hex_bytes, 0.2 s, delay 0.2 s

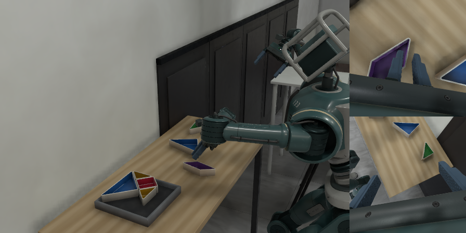R 417 520 1789, -68 67 -30, -65 -36 67, 110. L 62 778 1429, -60 80 -3, -5 0 100, 18. Base. Camera 841, -1 39 92, 100 3 0

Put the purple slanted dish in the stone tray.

8008008008008008000007D7800856800800800D58800800800
